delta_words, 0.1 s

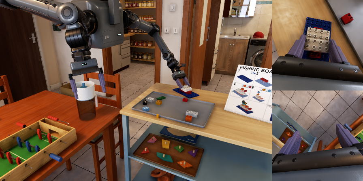R -179 283 678, 18 95 -25, -92 8 -38, 94. L 360 537 1389, 36 66 -66, -88 0 -48, 62. Base. Camera 591, -1 38 93, 100 2 0

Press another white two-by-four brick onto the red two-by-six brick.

R right 0 L left 3 down 10 tipaway 0 close 10 B500500500
